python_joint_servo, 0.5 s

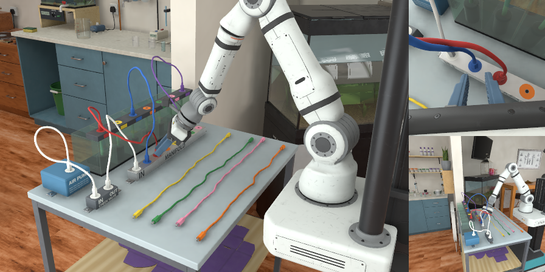R joints 7 27 127 113 25 -147, 646 20 73, 55 31 -77, 52 -85 3, 26. Torso joints 492. Camera -60 984 671, 44 -79 -42, -87 -50 2
arm.servo_j([0.121, 0.468, 2.217, 1.971, 0.429, -2.566])
arm.gripper.move(0.026)
torso.move(0.492)

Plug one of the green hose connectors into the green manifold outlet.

arm.servo_j([0.283, 0.241, 2.314, 0.965, 0.330, -1.929])
